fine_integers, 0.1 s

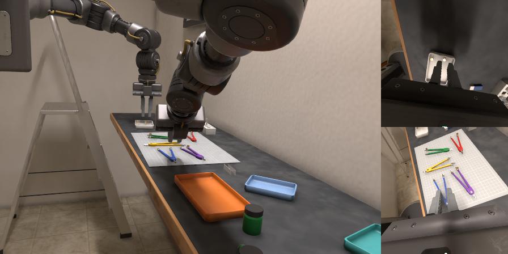R 458 -114 65, 27 70 -66, 94 -35 0, 12. L 554 325 46, 0 -1 -100, 94 -33 0, 15. Base. Camera 105 -786 257, 50 84 -21, 87 -50 6
45830,-11427,6508,-20622,-14245,-9281,1246,55399,32483,4615,25582,18175,-70,1475,0,0,0

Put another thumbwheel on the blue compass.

45960,-10994,6193,-20625,-14244,-9281,1246,55317,32462,4298,25581,18176,-71,1475,0,0,-4
